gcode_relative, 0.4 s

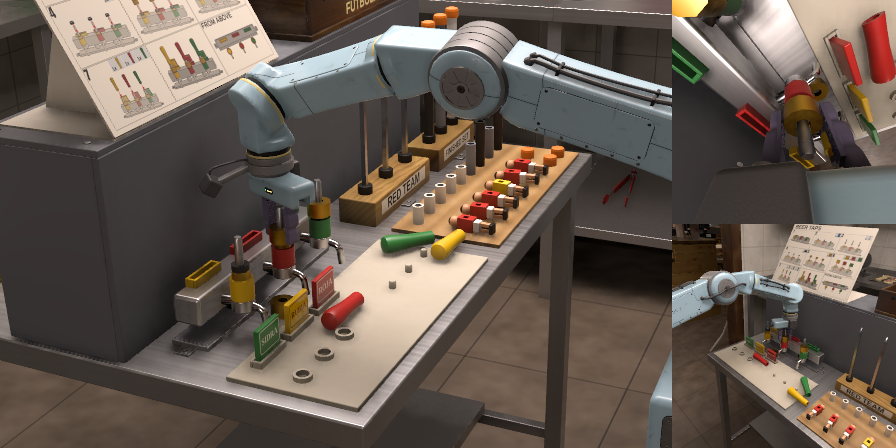R 768 -12 112, 0 -1 -100, -92 40 0, 36. Base. Camera 8 1260 741, 42 -82 -39, -89 -44 -4

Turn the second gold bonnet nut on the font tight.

G91 G1 X-0.2 Y0.1 Z-0.1 A-0.1 B0.0 C-0.4 S46.0
